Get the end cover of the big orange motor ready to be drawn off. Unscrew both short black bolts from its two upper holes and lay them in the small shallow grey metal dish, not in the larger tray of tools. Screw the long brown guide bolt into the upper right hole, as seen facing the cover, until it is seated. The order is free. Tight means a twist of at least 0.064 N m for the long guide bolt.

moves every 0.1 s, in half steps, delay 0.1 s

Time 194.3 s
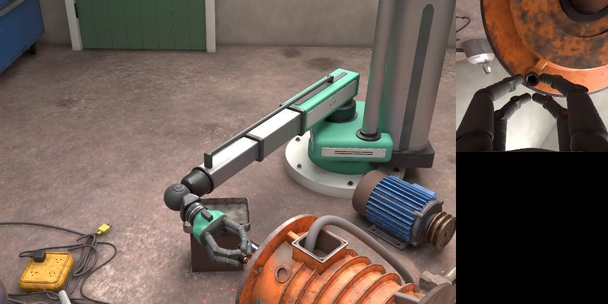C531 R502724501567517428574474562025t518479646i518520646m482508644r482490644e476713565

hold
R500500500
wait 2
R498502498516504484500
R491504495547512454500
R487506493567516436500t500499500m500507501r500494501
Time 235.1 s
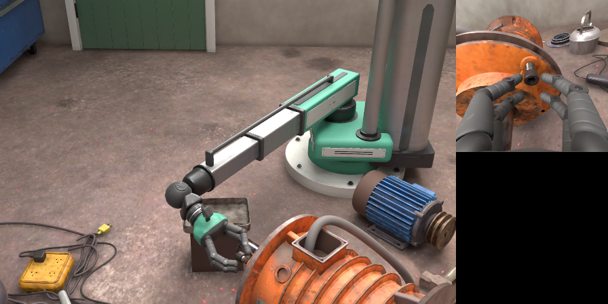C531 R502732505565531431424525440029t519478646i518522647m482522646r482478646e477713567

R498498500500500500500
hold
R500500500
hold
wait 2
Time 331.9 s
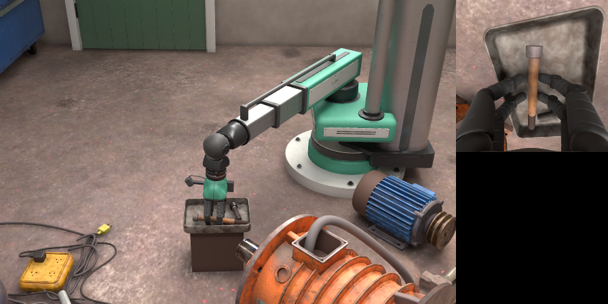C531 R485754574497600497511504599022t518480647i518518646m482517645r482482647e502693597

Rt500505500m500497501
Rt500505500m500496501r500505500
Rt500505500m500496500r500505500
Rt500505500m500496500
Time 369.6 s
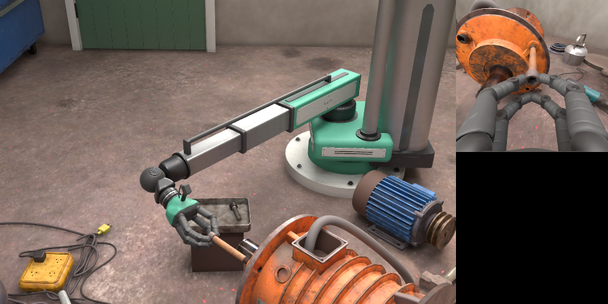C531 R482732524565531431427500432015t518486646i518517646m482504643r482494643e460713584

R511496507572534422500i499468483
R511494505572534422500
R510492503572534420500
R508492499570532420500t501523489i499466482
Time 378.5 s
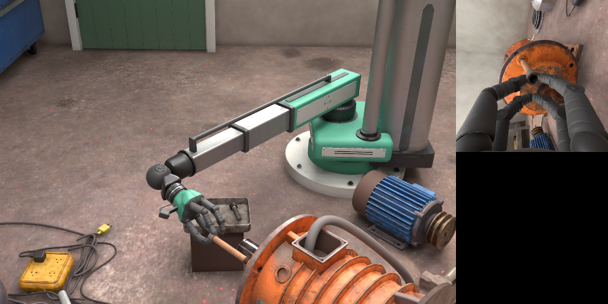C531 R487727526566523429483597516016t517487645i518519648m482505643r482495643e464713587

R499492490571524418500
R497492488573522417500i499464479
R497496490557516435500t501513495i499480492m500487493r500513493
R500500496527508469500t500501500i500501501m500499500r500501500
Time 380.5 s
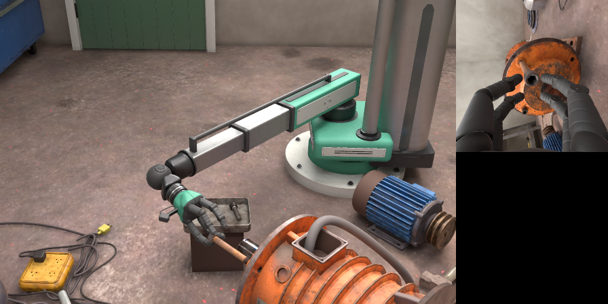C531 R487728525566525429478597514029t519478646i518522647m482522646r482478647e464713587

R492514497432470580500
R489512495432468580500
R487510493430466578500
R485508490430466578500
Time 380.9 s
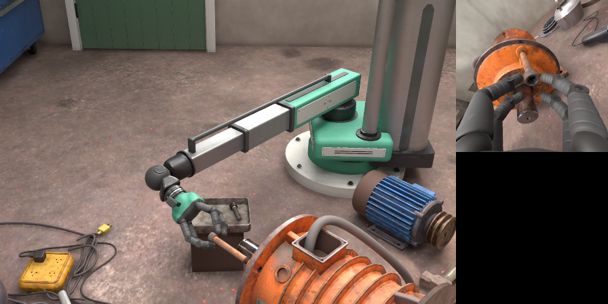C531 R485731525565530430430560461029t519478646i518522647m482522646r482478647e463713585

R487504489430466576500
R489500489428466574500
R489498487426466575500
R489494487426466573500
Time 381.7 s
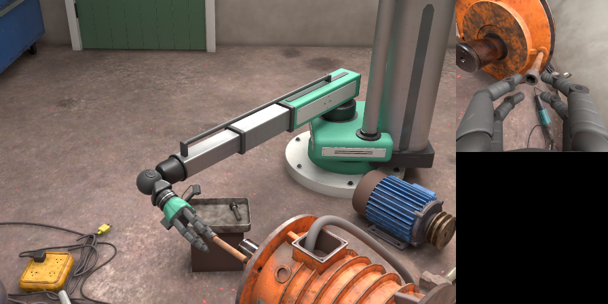C531 R480730520566528430477419446029t519478646i518522647m482522646r482478647e458713581

R502484496422472573500
R504484498422474573500
R506484501422476573500
R509484505422476573500
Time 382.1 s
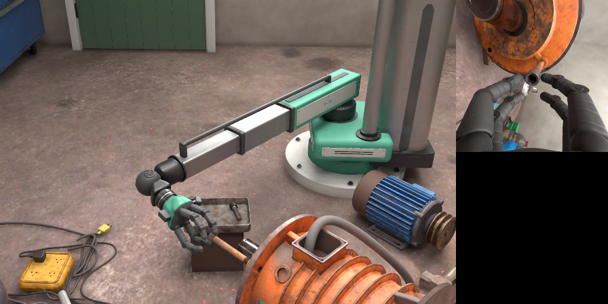C531 R480727519566523429534406502029t519478646i518522647m482522646r482478647e457713580

R509486507422478573500
R511490509422480575500
R509494507440484559500
R504496504473492527500
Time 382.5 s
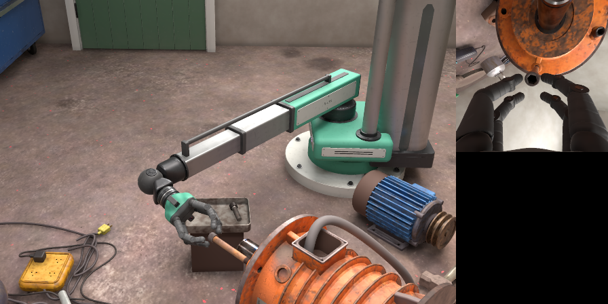C531 R483724520567518428571456555029t519478646i518522647m482522646r482478647e459713582

R500498500493498507500
R500500500
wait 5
Rt500504500i500495500m500496500r500505500
hold
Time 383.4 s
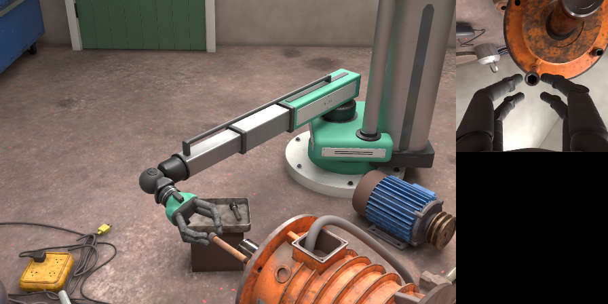C531 R483724521567517428573472562029t519478646i518522647m482522646r482478647e459713582

Ri500495500m500496500r500505500
Rt500504500i500499500m500496500r500505500
Rm500496501r500505500
Rt500504501m500496501r500505500
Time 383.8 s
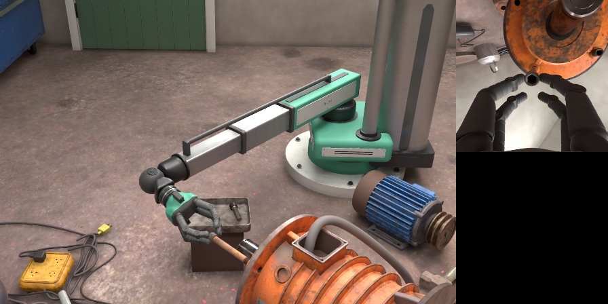C531 R483724521567517428573472562021t519483646i518519647m482517646r482484647e459713582

Rt500499500m500495500r500505500
Rt500500499i500498499m500498499r500501499
Rt500509496i500484494m500486494r500513494
Rt500519492i500472488m500475487r500524487
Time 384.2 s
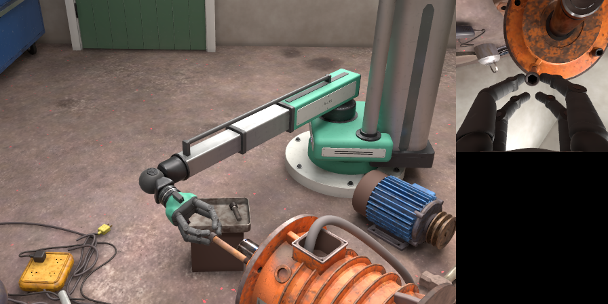C531 R483724521567517428573472562021t519483646i518520647m482513646r482489646e459713582

Rt500525488i500465481m500469481r500531481
Ri500467482m500475484r500525484
R498502498518506484500t500524488i500467482m500475484r500525484
R491504493549514452500
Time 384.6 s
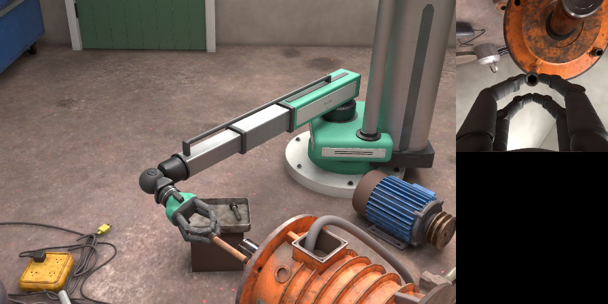C531 R483724521567517428573470561015t519485646i518517646m482506643r482496643e459713582

R489508491571518432500
R489512491578522427500
R491514493580524427500
R492516497581524429500
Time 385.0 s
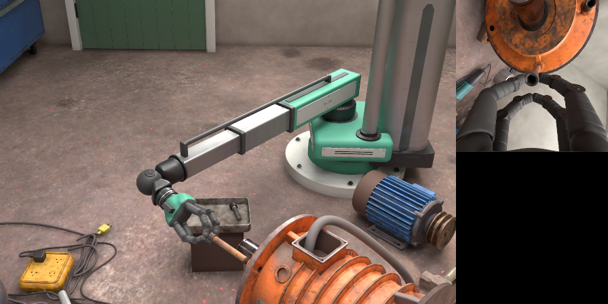C531 R481726519567520429548415521016t518484646i518516645m482506643r482496643e458713581

R494518499581526429500i500469485
R496518502581528429500
R499518506581530429500
R503518508581530429500
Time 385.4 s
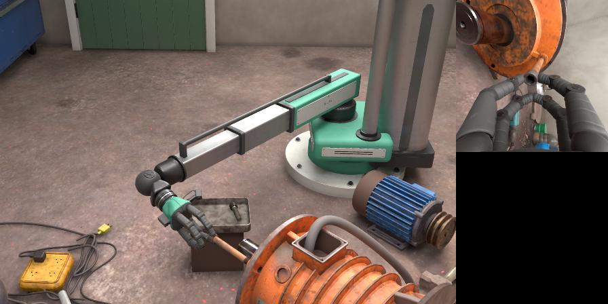C531 R480729519566526430494408461016t518483647i518515644m482506643r482496643e457713580

R505516509581532429500t501527486i499471487
R507512511579532429500
R510510513576532427500t501525487i499474488m500478487r500522487
R511506513574534427500t500527485i499470485m500475484r500525484
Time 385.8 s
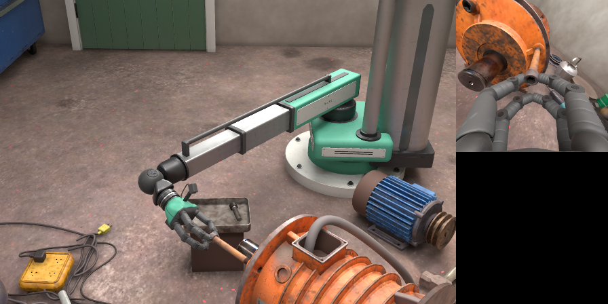C531 R481732522565530431442461429016t518484647i518516645m482506643r482496643e459713582

R513502511574534425500t500526486i499469484
R513498509572534424500i499468484
R511496507572534422500t501524488i499467483
R511494505572534422500
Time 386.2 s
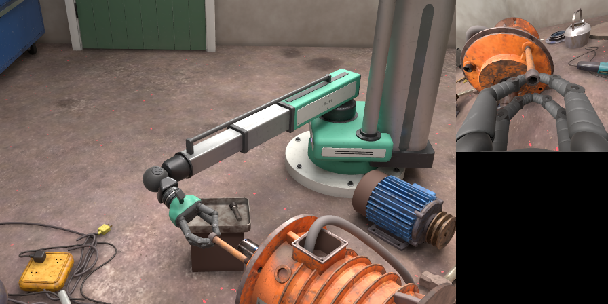C531 R485732525565530431425538446015t517486645i518517647m482506643r482496643e462713584

R510492503572534420500i499465481
R508490501572532420500
R506490497570530420500t501522489i499464480
R506488495571530418500i499464479
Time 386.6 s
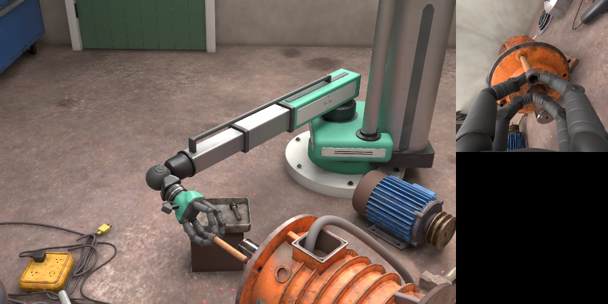C531 R487729526567526430460592496016t518487645i518518647m482506643r482496643e464713586

R503488494571528418500i499464479
R499490492571526418500i499464480
R497490490573524417500i498464480
R495492489573522417500i498465480
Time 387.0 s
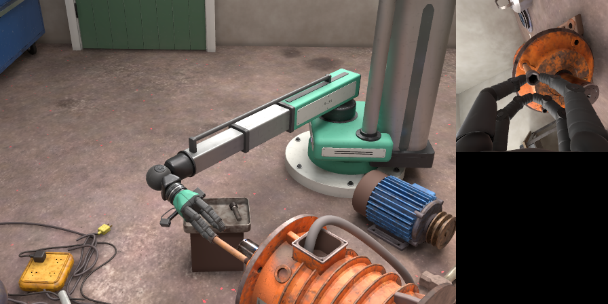C531 R487725524567520428524585546015t518486645i518518647m482506643r482496643e464713586

R497496490555516437500t501512495i499481492m500486493r500513493
R500500496527508469500t500500499i500500501m500499500r500501500
Rt500499499i500502500m500501500r500499500
R502502498t500499500i500504501m500503500r500498500
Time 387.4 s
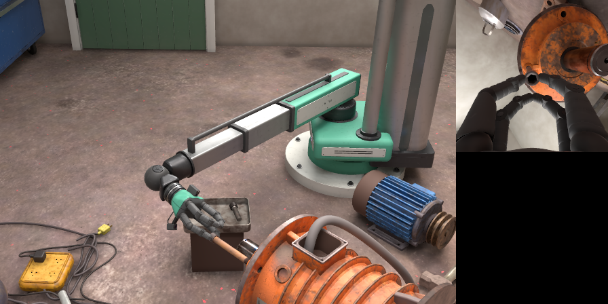C531 R486724523567518428556552565018t517483646i518518647m482507644r482495644e463713585

Rt500498500i500505500m500503500r500497500
Rt500496500i500505500m500509501r500490501
Rt501494501i500502500m500511502r500488502
Rt501495501m500510502r500488502
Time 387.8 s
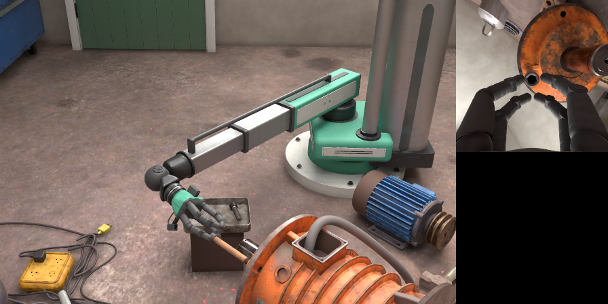C531 R486724523567519428556552565027t517480645i518523647m482512644r482489644e463713585

Rt501499501m500507502r500492502
Ri500500499m500504501
R502502502484494518500
R505508508455486551500
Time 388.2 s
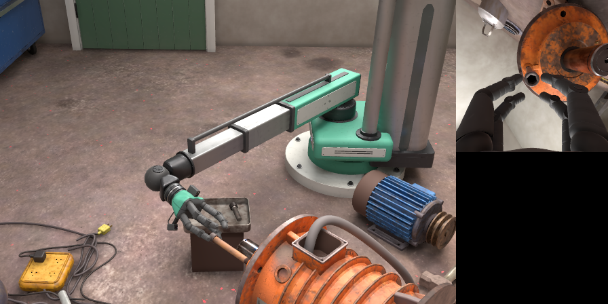C531 R486724523567519428554554564029t518478647i518522647m482521646r482479646e463713585

R505512509436480574500m500501500r500499500
R505514508432478580500
R503516506433476582500
R498514504433474584500
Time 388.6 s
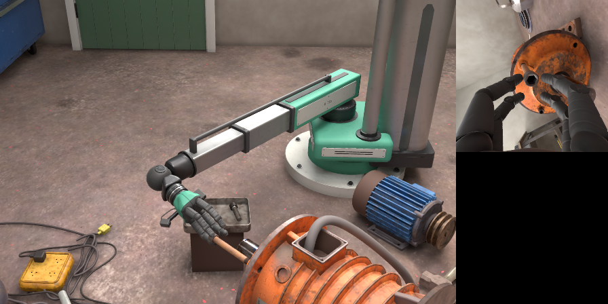C531 R487727525566522429504594533029t518478647i518523646m482522647r482478646e464713586

R494514501433472584500
R494514499433470582500
R492514497432468580500
R489512495432468580500
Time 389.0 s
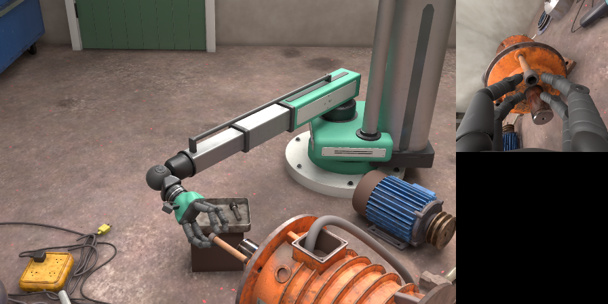C531 R486730525566529430444580480029t518478647i518523646m482522647r482478646e464713586

R487510493430468578500
R487506491430466576500
R487504489428466576500
R487502487428466576500
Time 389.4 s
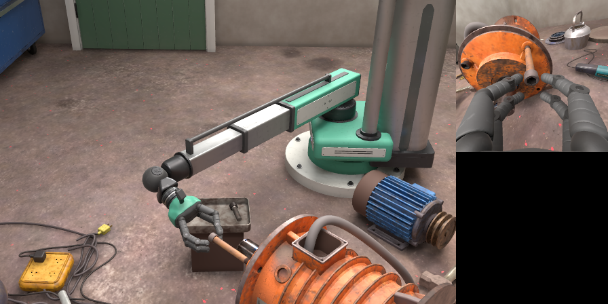C531 R483732523565531431425514436029t518478647i518523646m482522647r482478646e462713584

R489498487428466574500
R490494487426466573500
R493492489424466573500
R495490489423468571500
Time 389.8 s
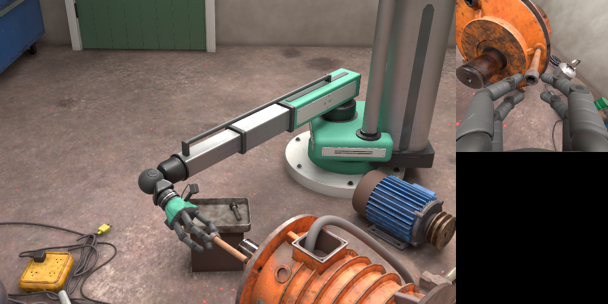C531 R481731521565530430456440433029t518478647i518523646m482522647r482478646e459713581

R497488490423470571500
R499486492421470571500
R502484496419472571500
R504484500419474571500
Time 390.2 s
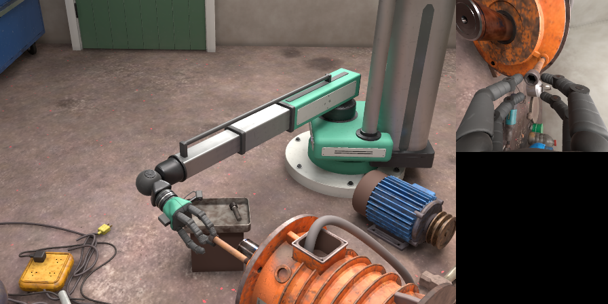C531 R480728519566525429514403478029t518478647i518523646m482522647r482478646e458713580

R506486501421476571500
R506488503422476573500
R509488507422478573500
R511490509422480573500
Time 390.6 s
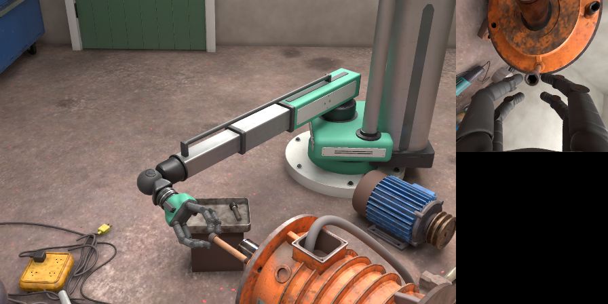C531 R482725519567520428561431538029t518478647i518523646m482522647r482478646e458713580

R509494507440484557500
R504498504471492527500
hold
hold
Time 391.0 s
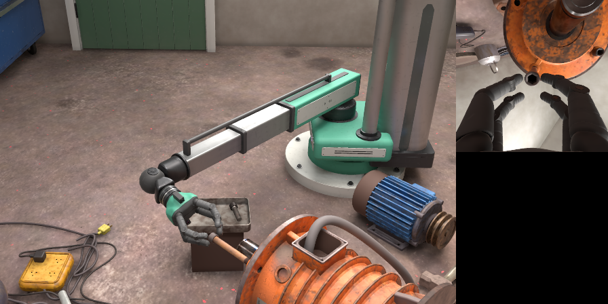C531 R483724520567518428573472562029t518478647i518523646m482522647r482478646e460713582

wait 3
Rt500505500i500496500m500495500r500505500
hold
Rt500505500i500496500m500495500
Rt500505500i500496500m500495500r500505500
Rt500505500i500501500m500495500r500505500
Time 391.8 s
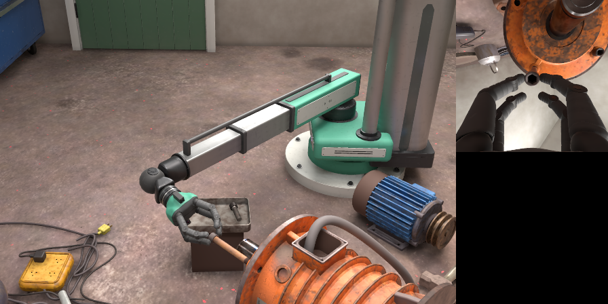C531 R483724520567518428573471562021t518483647i518520646m482518647r482482646e460713582

Rt500499500m500495500
Rt500499499m500495500r500505500
Rt500507498i500492498m500494498r500506498
Rt500517494i500478492m500482491r500518491
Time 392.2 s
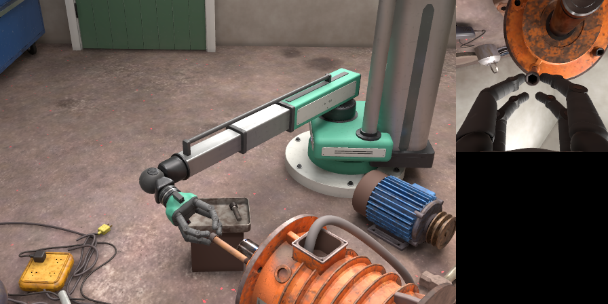C531 R483724520567518428573472562022t518483647i518521647m482512647r482487646e460713582

Rt500525489i500467484m500472483r500528483
R498502498516504482500t500526486i500466482m500473483r500526483
R493506495549514452500t500526486i500466482r500525485
R491510491571520432500
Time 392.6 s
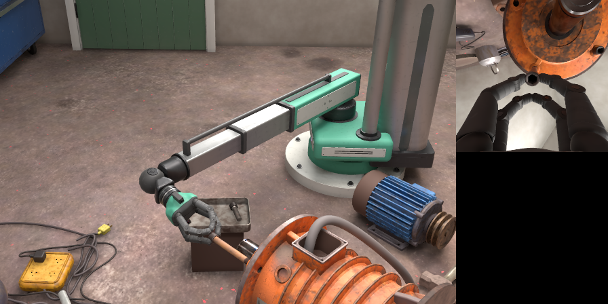C531 R483724520567518428572465559015t518486647i518517646m482505643r482495643e459713582

R491512491578522427500
R491514495578522427500i500467483
R494516497581524429500
R496518498581526429500
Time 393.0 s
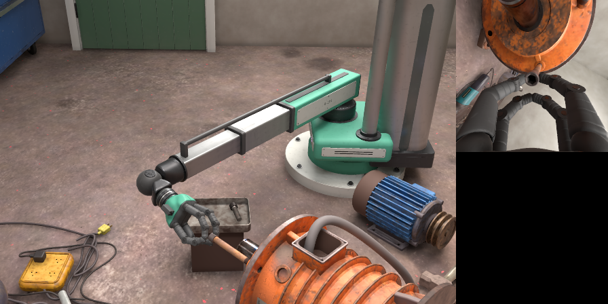C531 R481726519567521429543411514015t517485647i518516645m482505643r482495643e458713580

R498518502581528429500i500469485
R500518504581530429500
R503518508581532429500
R505516509579532429500
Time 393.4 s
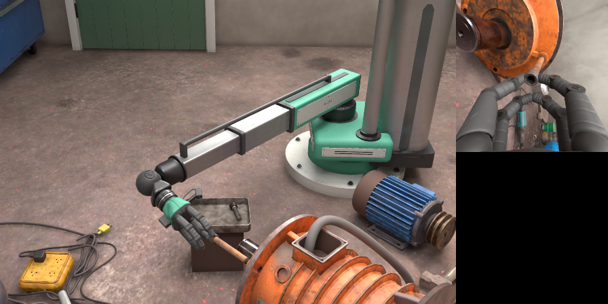C531 R481729519566527430487412454015t518484647i518515644m482505643r482495643e458713580

R507512511579532429500
R509510511576532427500
R511506511574534425500
R511502511574536425500
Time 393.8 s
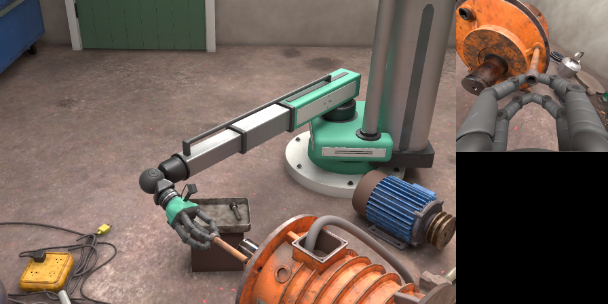C531 R482732522565531431437470428015t518485647i518516645m482505643r482495643e460713582

R511500509574536423500
R511496507572534422500t501526486i499467483
R511494505570534420500i499466482
R510494501570534420500t501525487i499465481
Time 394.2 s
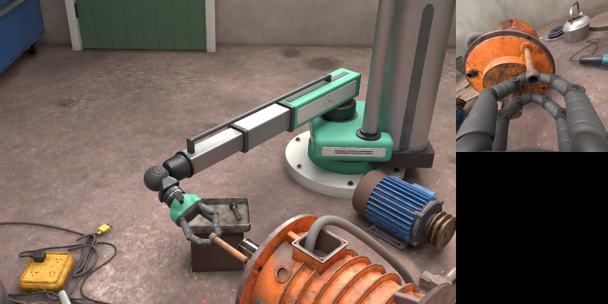C531 R485731525566531431427547451015t517487646i518518647m482505643r482495643e463713585

R508492499570534420500t501524488i499464480
R506492497571532418500i499463480
R505490493571530418500i498464480
R503490492571528418500i498464480
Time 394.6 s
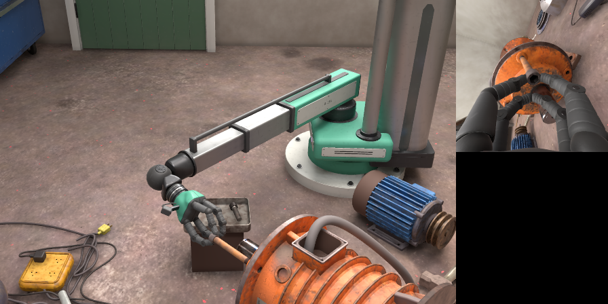C531 R487728525566525429468595503016t517487645i518519647m482505643r482495643e464713586

R501492492571524418500i498464480
R497492490573522417500i498464480
R495494489573522417500i498464480
R497496490557516437500t501513494i499481492m500487493r500513493
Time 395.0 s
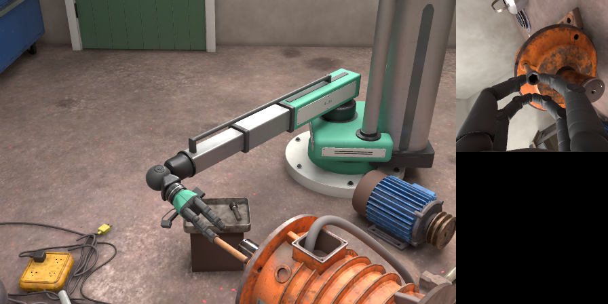C531 R487725524567519428532580551015t517487646i518518647m482505643r482495643e463713586

R499500494529508469500t500501499i500501500m500499500r500501500
Rt500499499i500502500m500501500r500499500
Rt500499500i500504501m500502500r500498500
Rt500498500i500504501m500503500r500497500
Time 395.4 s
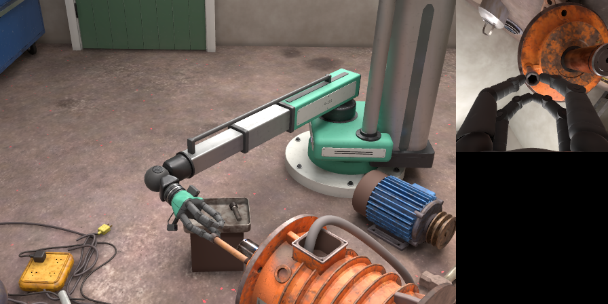C531 R486724523567518428556552564019t517484646i518519647m482506644r482493644e463713585

R502500500t501495500i500505500m500510501r500491501
Rt501494500i500502500m500511502r500489502
Rt501494500i500500499m500511502r500489502
Rt501499501m500507502r500492502
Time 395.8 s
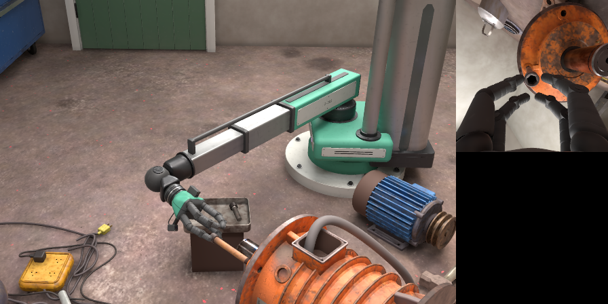C531 R486724523567518428556552565028t518479646i518523647m482514645r482486644e463713585

Rm500505501
R502502502484494520500
R505508508456486553500
R507510509438480573500
